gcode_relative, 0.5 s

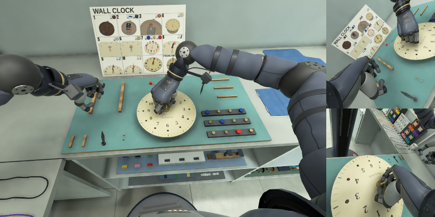R 463 -65 47, 0 -1 -100, -56 83 -1, 9, tips 17 29 106, 18 63 108, 7 44 70, -10 40 62, -21 39 56. L 455 167 139, 0 0 -100, -88 48 0, 11, tips 17 -29 107, 18 -65 108, 7 -44 74, -10 -41 66, -21 -39 60. Camera 124 -10 517, 59 -8 -80, -13 -99 0

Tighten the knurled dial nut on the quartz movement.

T1 G91 G1 X0.6 Y-1.9 Z0.5 A0.0 B0.0 C-48.2 S0.0
T1 M100 (middle) 0.0 0.1 -4.3
T1 M100 (ring) 0.2 0.8 -4.0
T1 M100 (little) -0.8 0.6 -2.2
T2 G91 G1 X-0.1 Y0.0 Z0.0 A0.0 B0.0 C0.0 S11.0
